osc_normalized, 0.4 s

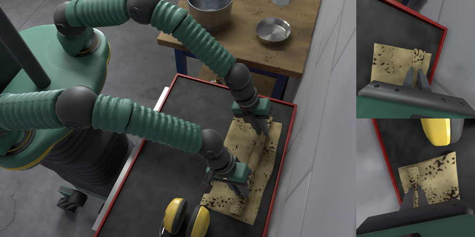R 733 -75 983, 42 -2 -91, -91 2 -42, 14. L 740 149 984, 43 -1 -90, 90 -2 43, 14. Base. Camera 722 -391 1884, -25 46 -85, 93 37 -7

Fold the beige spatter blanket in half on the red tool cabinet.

[0.016, 0.002, 0.018, 0.000, 0.000, 0.000, 0.46, 0.015, -0.002, 0.017, -0.002, 0.004, 0.000, 0.46, 0.000, 0.000, 0.000]
